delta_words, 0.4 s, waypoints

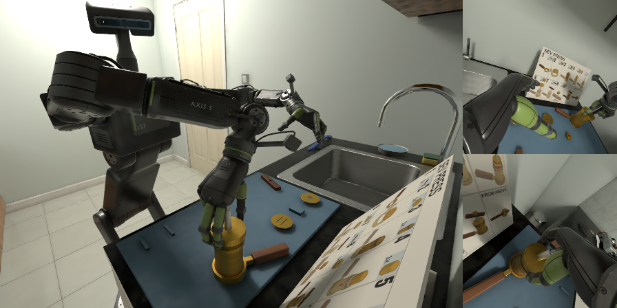R -13 295 340, 0 100 0, -57 0 -82, 65, tips 17 8 124, 23 87 125, 7 88 125, -10 43 56, -22 42 51. L 208 185 644, -53 43 -73, -81 0 59, 96, tips 15 12 123, 21 -106 124, 4 -106 125, -13 -107 122, -28 -104 102. Base. Camera 420, -1 37 93, 100 3 0

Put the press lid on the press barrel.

R right 1 away 1 ccw 7 open 22t499488500i500512500m500513500r500500503l500498503 L right 0 tipaway 0t500500500 B500500500
